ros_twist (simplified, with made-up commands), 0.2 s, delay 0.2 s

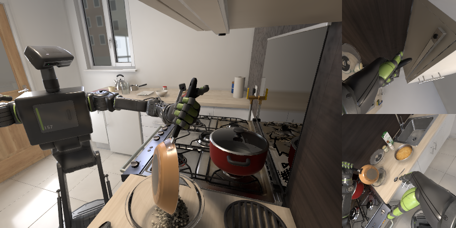R 432 -73 373, -4 87 -49, 88 -20 -44, 96, tips 15 -12 123, 21 106 124, 4 106 125, -13 107 122, -28 104 102. L 710 338 415, 46 -68 57, -86 -49 10, 0, tips 65 -96 79, 22 -45 71, 5 -42 64, -12 -40 59, -29 -45 61. Camera 1045 166 515, -84 41 -35, 44 90 -3

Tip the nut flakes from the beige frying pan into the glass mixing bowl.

right_twist: {linear: {x: 0.000, y: 0.000, z: 0.000}, angular: {x: 0.00, y: 0.00, z: 0.00}}
right_gripper: {position: 0.096}
right_thumb: {thumb_x: 0.000, thumb_y: 0.000, thumb_z: 0.000}
right_index: {index_x: 0.000, index_y: 0.000, index_z: 0.000}
right_middle: {middle_x: 0.000, middle_y: 0.000, middle_z: 0.000}
right_ring: {ring_x: 0.000, ring_y: 0.000, ring_z: 0.000}
right_little: {little_x: 0.000, little_y: 0.000, little_z: 0.000}
left_twist: {linear: {x: 0.032, y: 0.154, z: -0.039}, angular: {x: -0.48, y: 0.14, z: 0.07}}
left_gripper: {position: 0.000}
left_thumb: {thumb_x: 0.000, thumb_y: 0.000, thumb_z: 0.000}
left_index: {index_x: 0.000, index_y: 0.000, index_z: 0.000}
left_middle: {middle_x: 0.000, middle_y: 0.000, middle_z: 0.000}
left_ring: {ring_x: 0.000, ring_y: 0.000, ring_z: 0.000}
left_little: {little_x: 0.000, little_y: 0.000, little_z: 0.000}
